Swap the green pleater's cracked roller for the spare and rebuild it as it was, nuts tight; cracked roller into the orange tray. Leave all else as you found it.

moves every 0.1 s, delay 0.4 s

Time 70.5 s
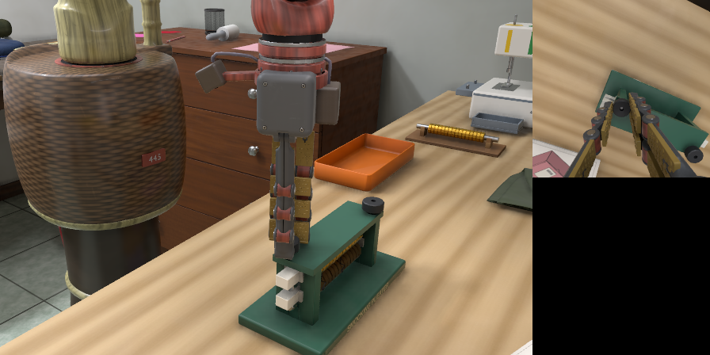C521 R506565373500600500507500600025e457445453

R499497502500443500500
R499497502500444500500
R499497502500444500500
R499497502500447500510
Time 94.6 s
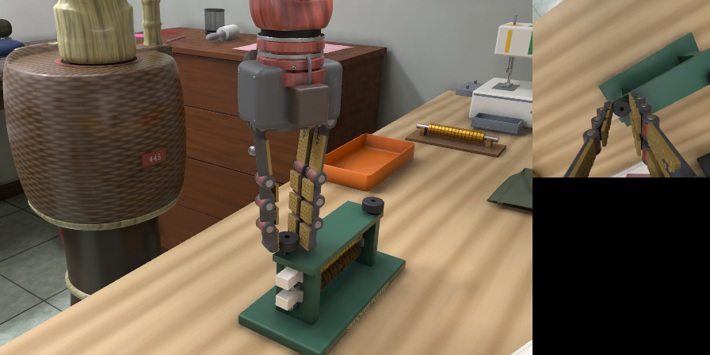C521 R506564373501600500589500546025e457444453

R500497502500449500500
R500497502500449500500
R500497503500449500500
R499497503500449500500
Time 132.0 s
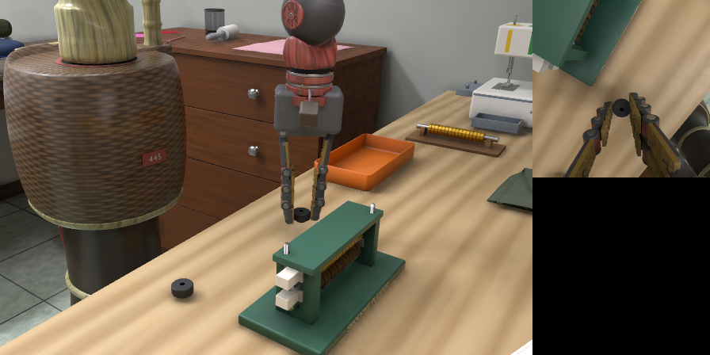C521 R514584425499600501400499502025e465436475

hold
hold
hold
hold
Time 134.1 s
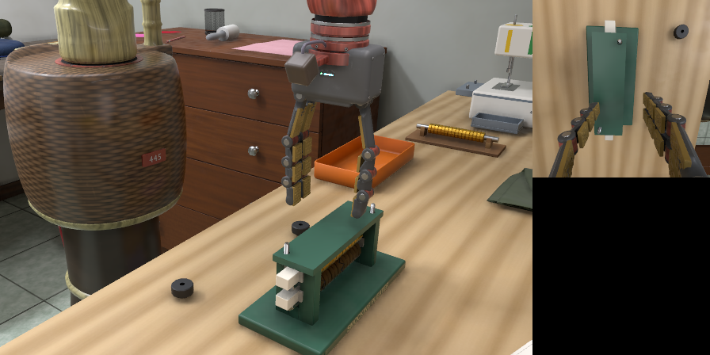C521 R520563392499600501415499553069e463439464

Re504499496
hold
R499500501
hold
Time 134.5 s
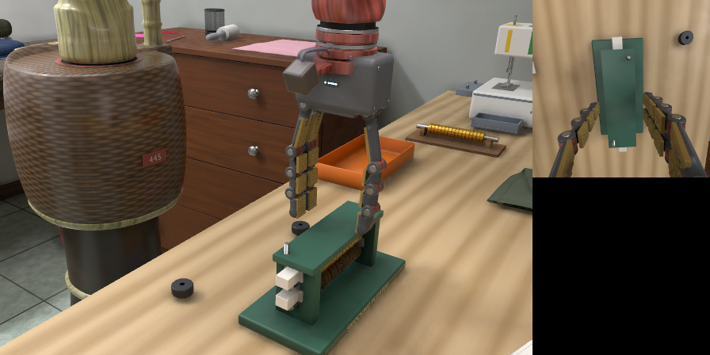C521 R520563386499600501419499558069e464444460

R499504501
R500508501
R500511501
R500508501
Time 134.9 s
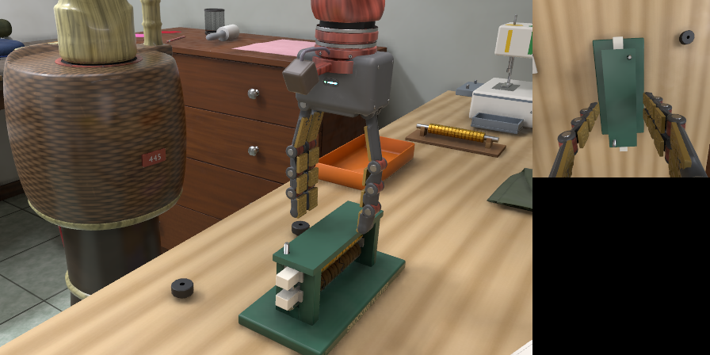C521 R520564386500600501419500558069e464443459

hold
hold
R499498501
R499499501499500500474
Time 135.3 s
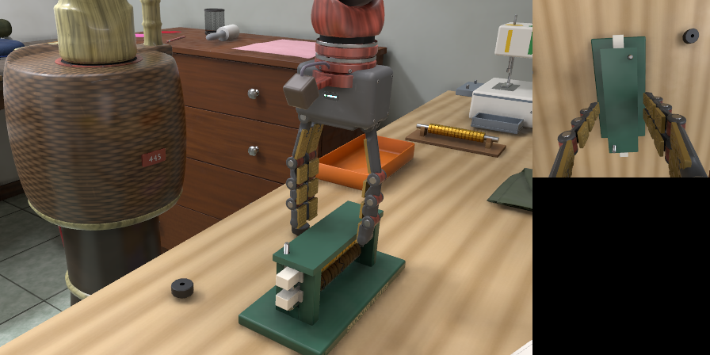C521 R521567386500600501419499558069e465445459

hold
R500498501500500500500
hold
hold
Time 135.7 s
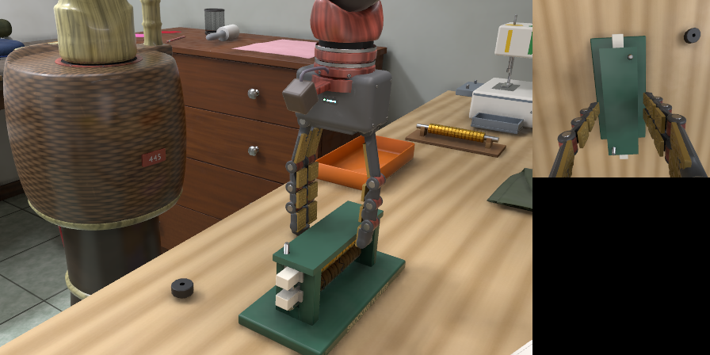C521 R521568386500600500419500558069e465445458

hold
hold
hold
hold
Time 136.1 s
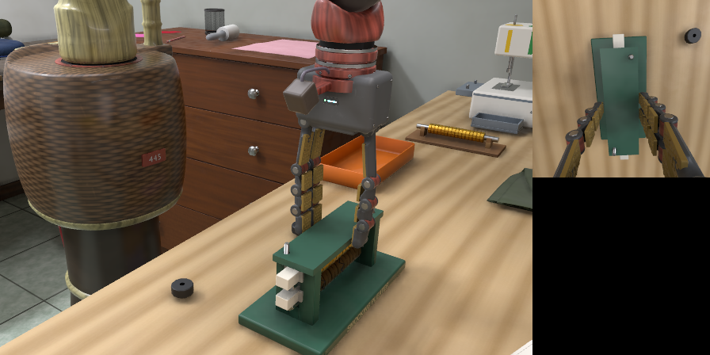C521 R521568386500600500419500558052e465445458

hold
hold
hold
hold
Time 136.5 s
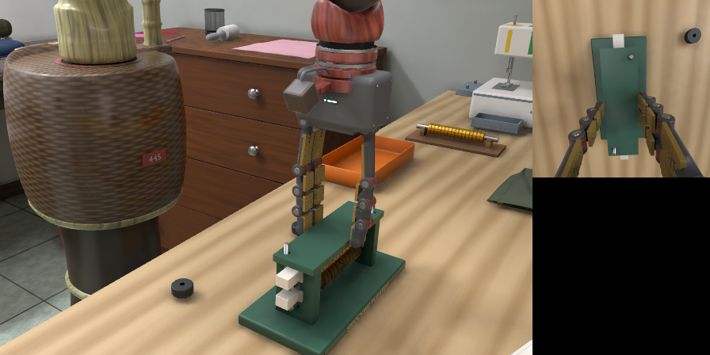C521 R521568386500600500419500558051e465445458

hold
R500498502
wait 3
R500489501
R499480501
R498469502
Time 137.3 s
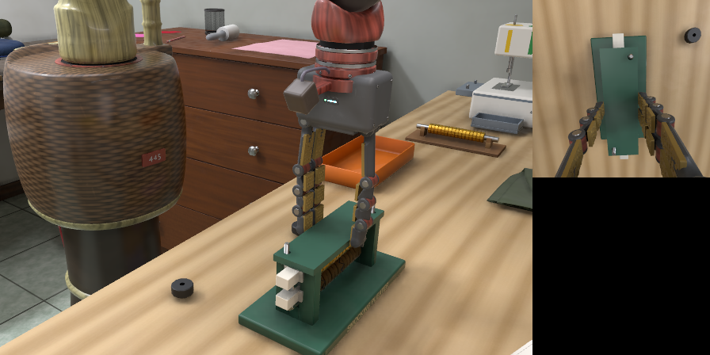C521 R521568386500600500419500558051e465445459

R494467505
R480476515
R465491526
R457501531
R459507530
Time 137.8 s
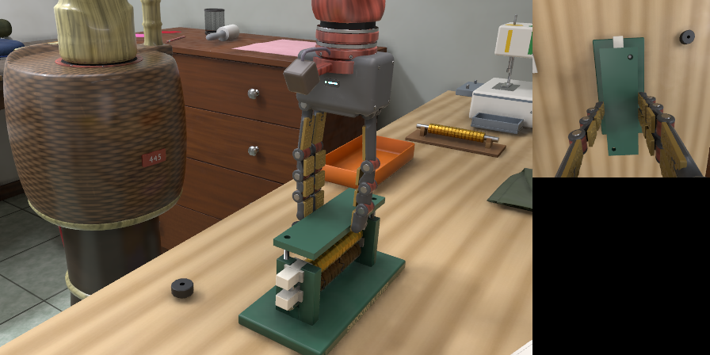C521 R521562387500600500419500558051e464441460

R467522525
R475536518
R485546511
R492548506
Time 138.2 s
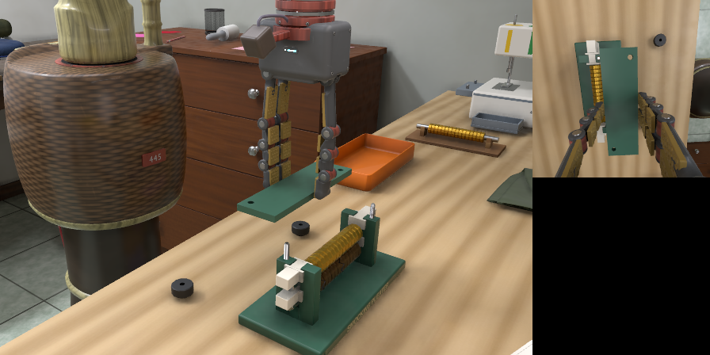C521 R508557395501600499419501558051e456429467

R496543504
R498534502
R499522502
R499513502499500500516
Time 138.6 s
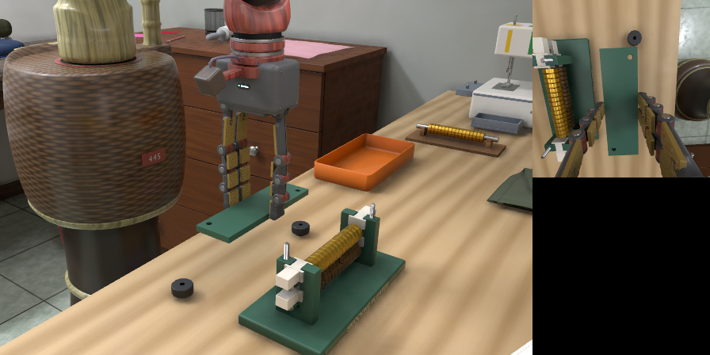C521 R497571403500600500419500558051e453431467

R500504501
R500500501500500500500
Re504501495
hold
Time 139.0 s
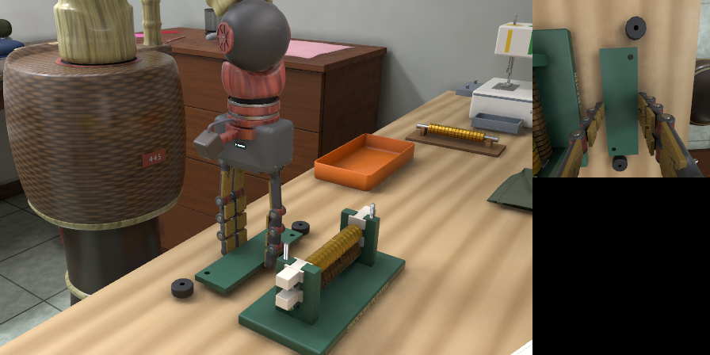C521 R496588404500600501419499558051e456440462

hold
hold
hold
hold
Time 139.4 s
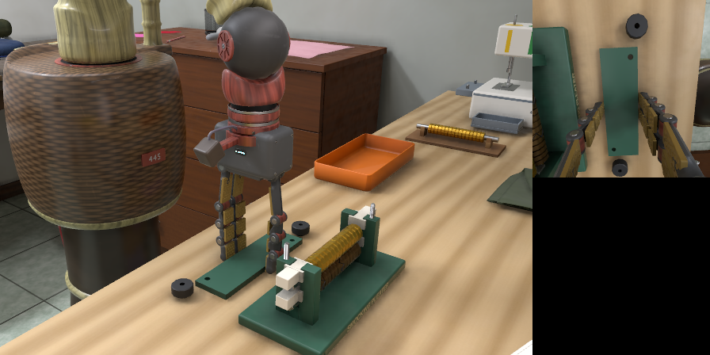C521 R496589404500600500419500558058e457440461

hold
R500487501500500500463
R500475501
R502461501
R505455502
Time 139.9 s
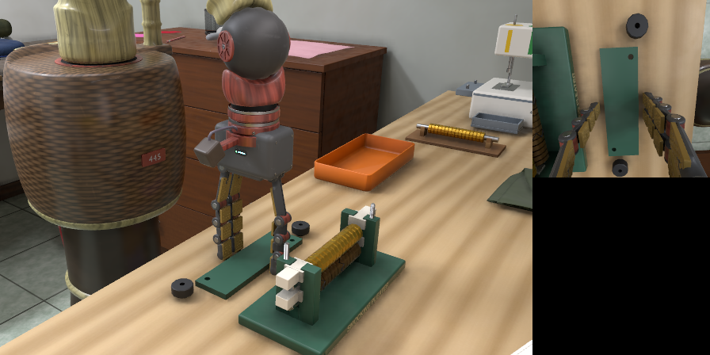C521 R496589404500600500419500558067e457440461

R513452502
R521457503
R533470504
R542483505
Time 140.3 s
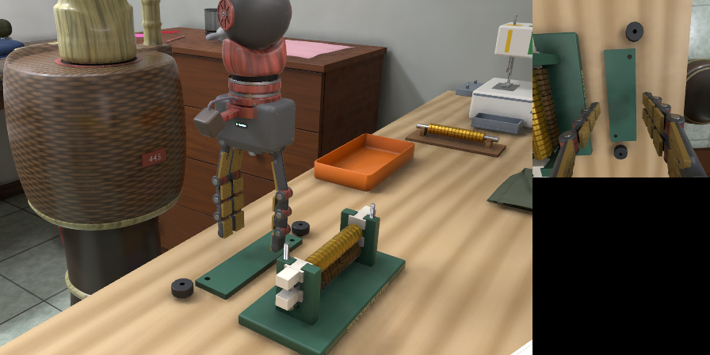C521 R497578404500600500419500558064e455435464

R548493506
R549498506
R547500506
R543502506
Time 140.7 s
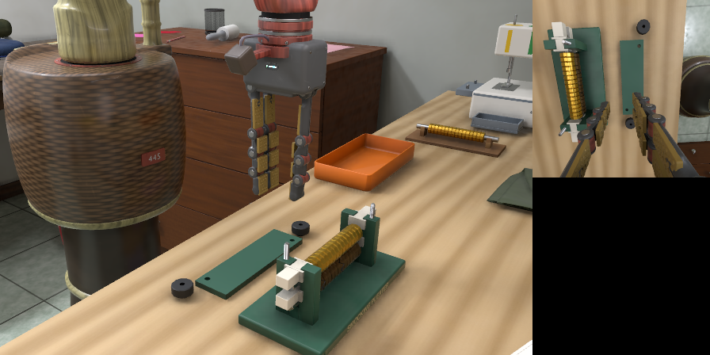C521 R508562405500600500419500558031e456427470

R532505505
R520509503
R508506501
hold
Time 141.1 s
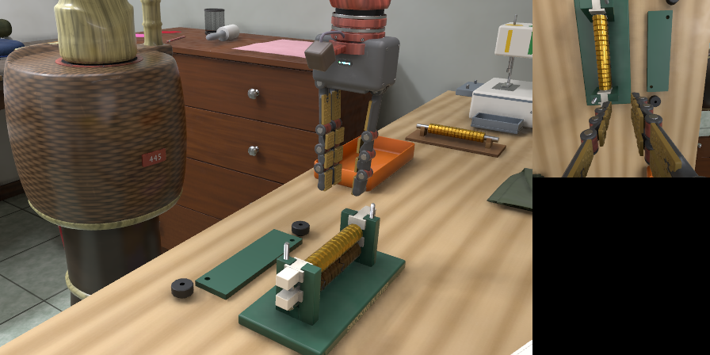C521 R529562408499600500419499558030e467434471

R499497500
hold
hold
hold
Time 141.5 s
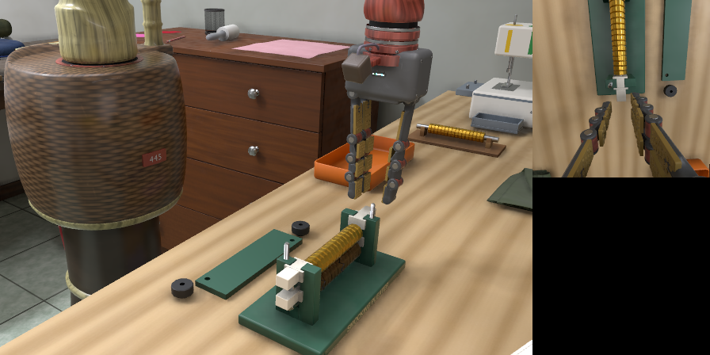C521 R537565409499600500419499558030e473440470

R498499500
hold
R498498500
R499498500
hold
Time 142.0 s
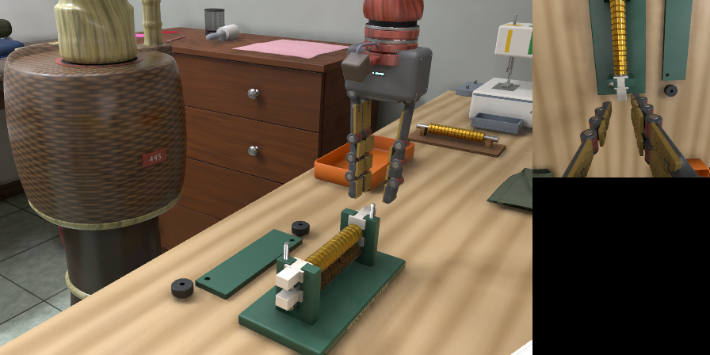C521 R537565409500600500419500558030e473439470

hold
R499506501
R498513501
R498515501
R499511500
R499505501
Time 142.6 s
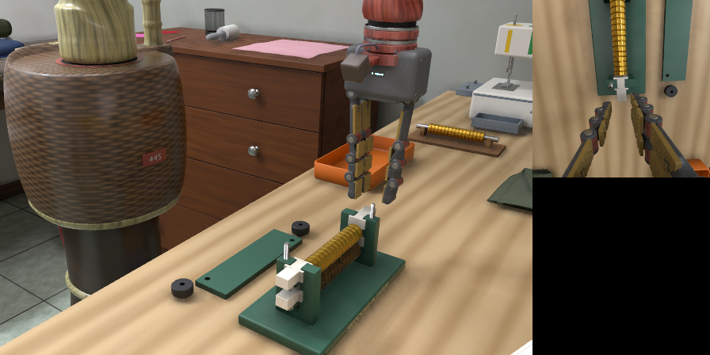C521 R537565408500600500419500558030e473439470

R498500501
hold
R498498501500500499478
hold
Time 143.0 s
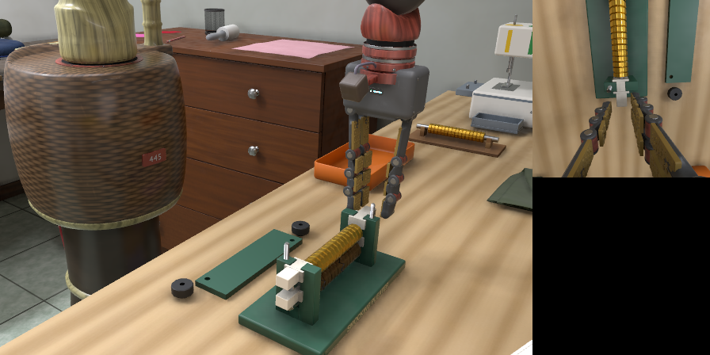C521 R537571408500600500419499558030e474443469

hold
hold
hold
hold
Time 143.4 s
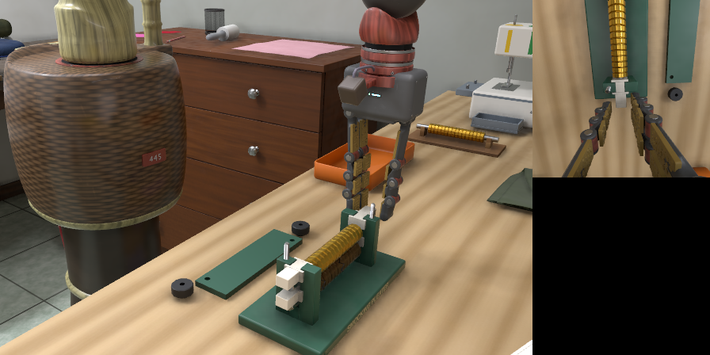C521 R536572409500600500419500558030e474442469

R499498500
hold
hold
hold
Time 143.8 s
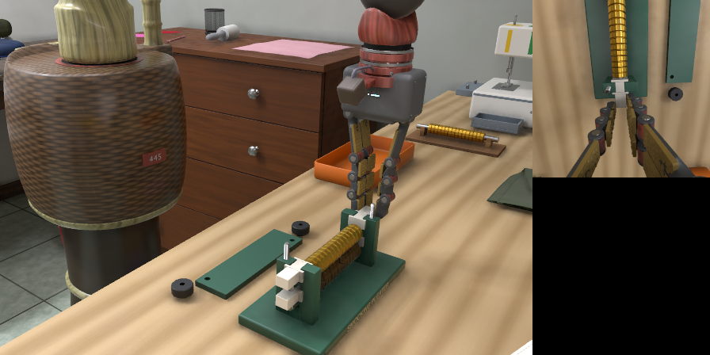C521 R536572409500600500419500558016e473442469

hold
hold
R499488500
R500476500
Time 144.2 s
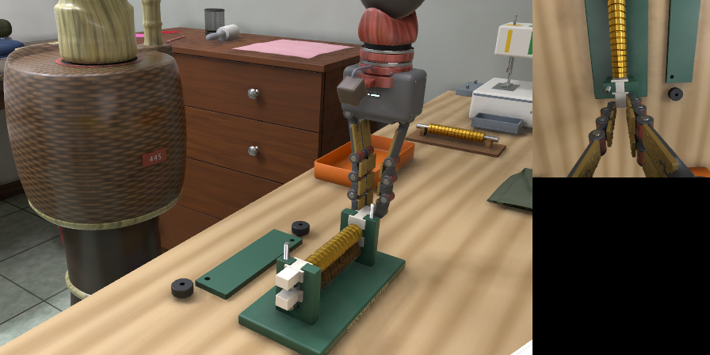C521 R536572409500600500419500558015e474442469

R501462502
R503458507
R512471519
R520494530500500501500
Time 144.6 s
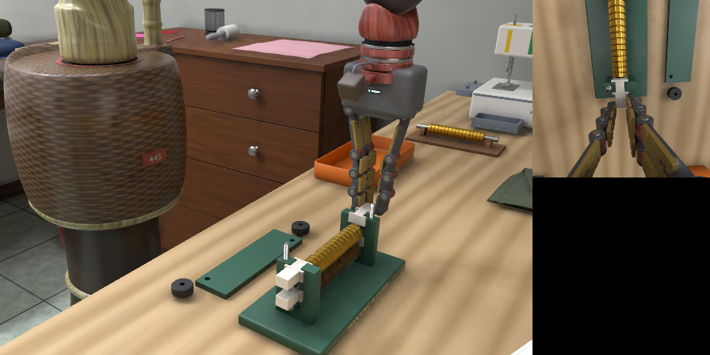C521 R537569409500600500419500558015e473442469

R519522528
R512540518
R504550508
R500549503
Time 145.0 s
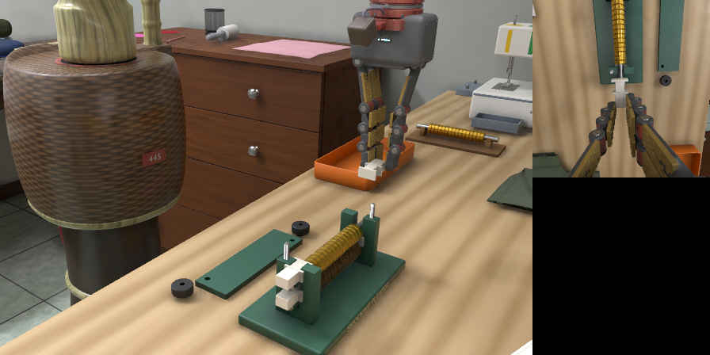C521 R540556414501600500419501558015e471434474

R498544501
R498536501
R498524501
R499513500499500499515
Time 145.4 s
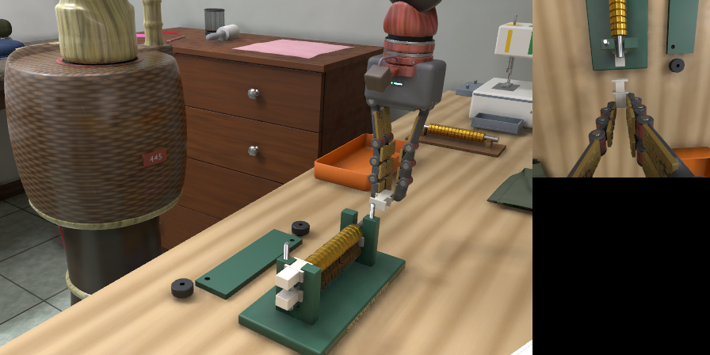C521 R545574421499600500419499558015e478441475

R499504500
hold
hold
hold
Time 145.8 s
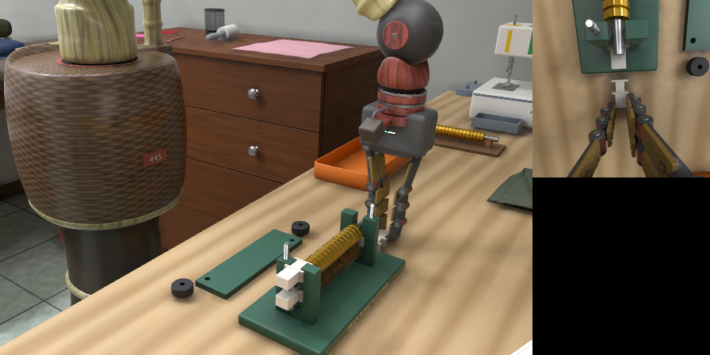C521 R545588421500600500419500558015e482451473

hold
hold
hold
hold
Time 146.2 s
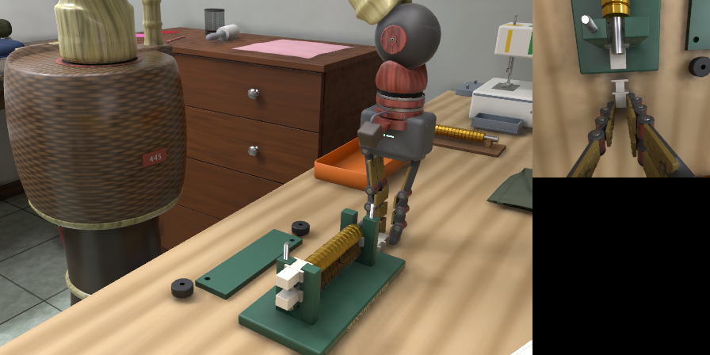C521 R545589421500600499419500558019e482451472

hold
R499485499501507500500
R498470498501517500500
R496456495500532500500
R492451493500546500500
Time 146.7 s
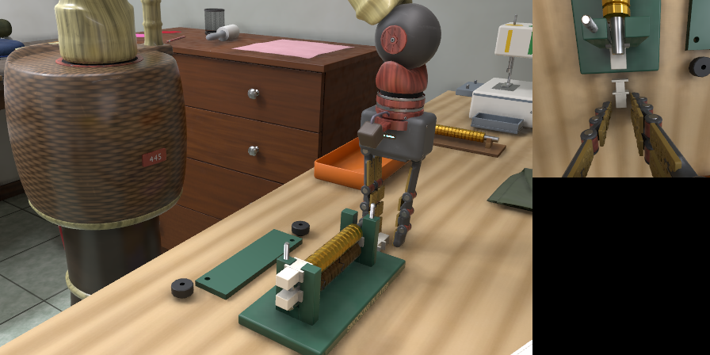C521 R545589421500600499419500558030e482451472

R487451484500553500500
R481458475500555501500
R475470467501555501500
R471481461500555500500
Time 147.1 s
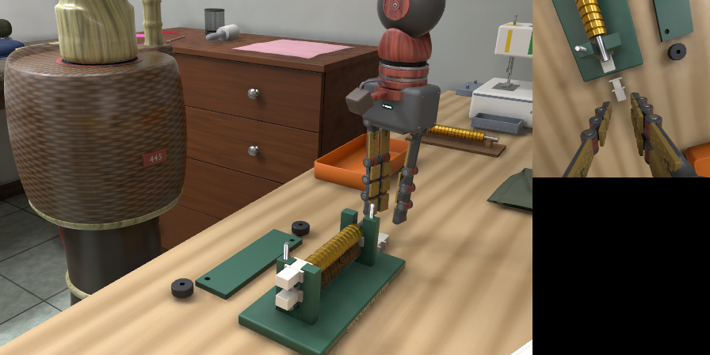C521 R545576420500600500443500582030e479445474

R469491458500555500500
R468496458500554501500
R468499458500554501500
R468499458499554500500
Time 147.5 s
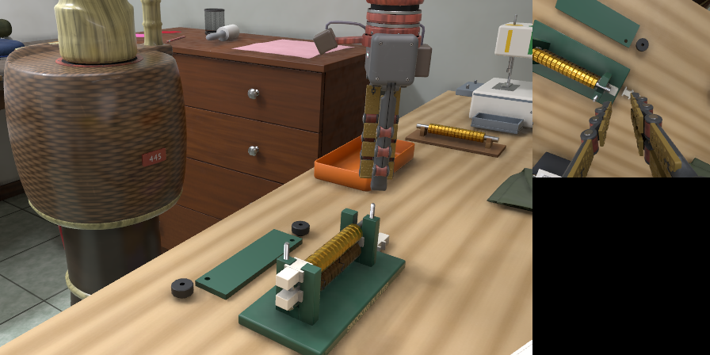C521 R536560408500600500520500598030e472437472

R468499458499555500500
R468499458500555501500
R469502459500554501500
R471507461499552500500
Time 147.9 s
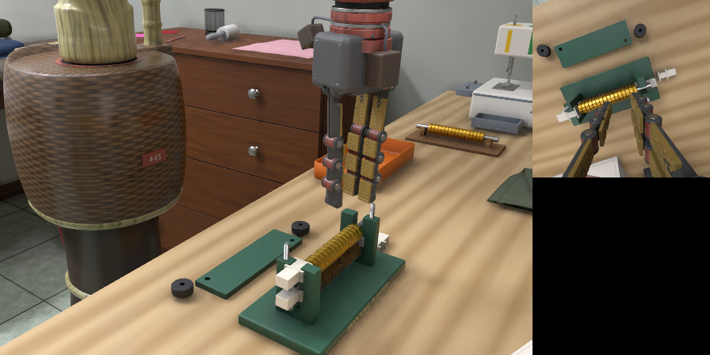C521 R523559390500600500585500553030e465439463

R478511471499542500500
R486513483499530501500
R494509494499516501500
hold
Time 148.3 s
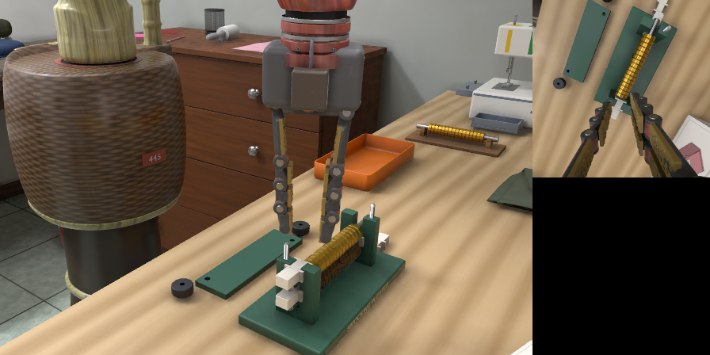C521 R510560371500600501597500476030e459446453

hold
R500497502499500500500
hold
hold
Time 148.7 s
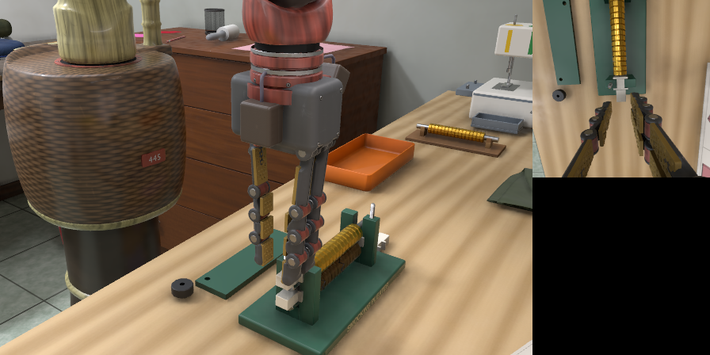C521 R505566364500600501581501442030e457453447

hold
hold
R500498503
R500497503
R500497503
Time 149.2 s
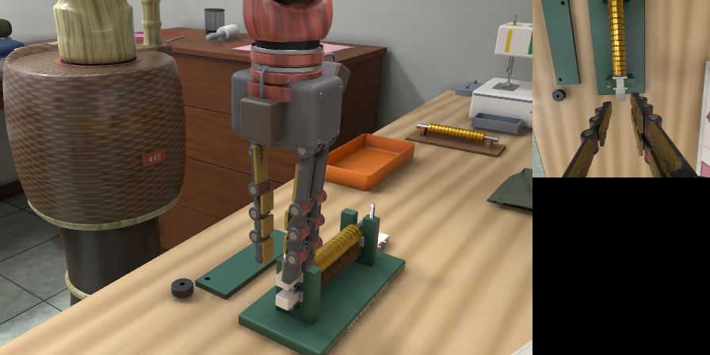C521 R505565364500600500581500441030e457452447

hold
hold
hold
R499506501
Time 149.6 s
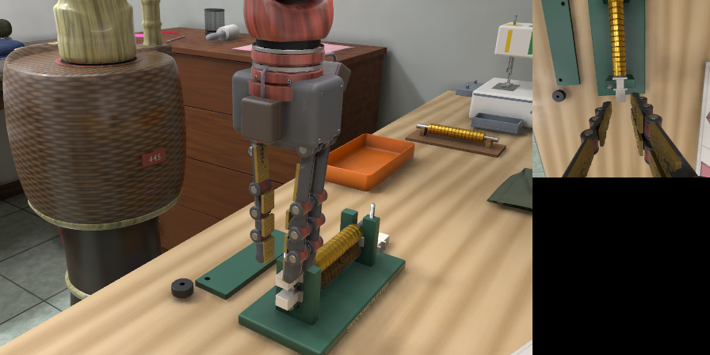C521 R505565364500600500581500442030e457452448

R499513501
R499516501
R500511501
R500505502
hold
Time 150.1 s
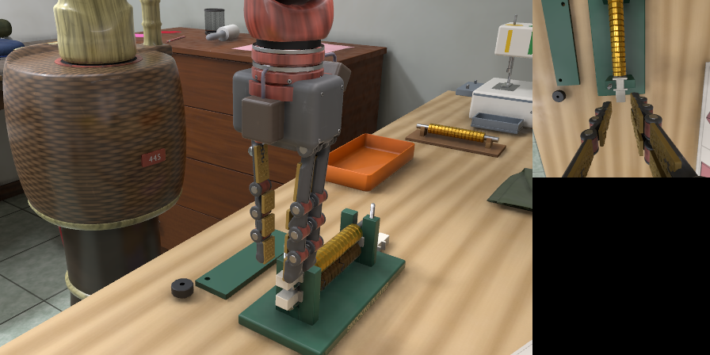C521 R505566364500600500581500442030e457452448

hold
R499498501500500500479
hold
hold
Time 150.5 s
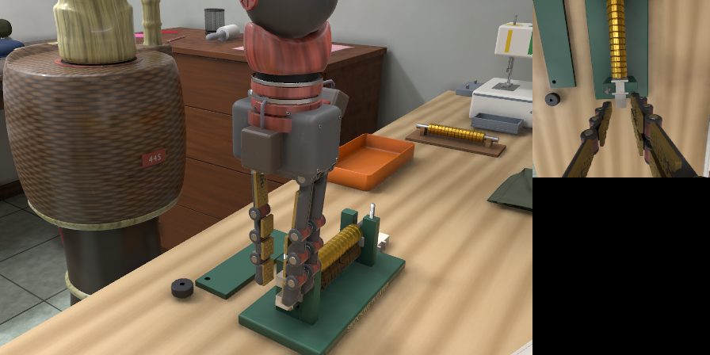C521 R505572364500600500581500442030e457456446

hold
R500497502
hold
hold
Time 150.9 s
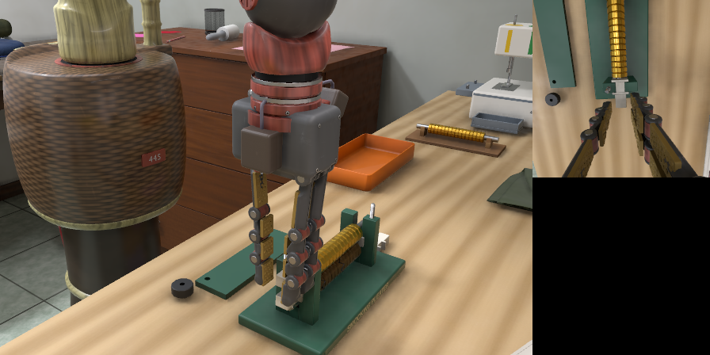C521 R505572364500600500581500442030e457456446

hold
hold
hold
hold
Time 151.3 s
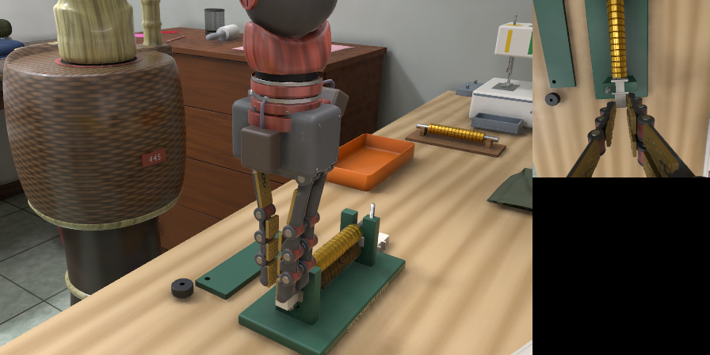C521 R505572364500600500581500442016e457456446

hold
R500487502
R499474502
R498459501
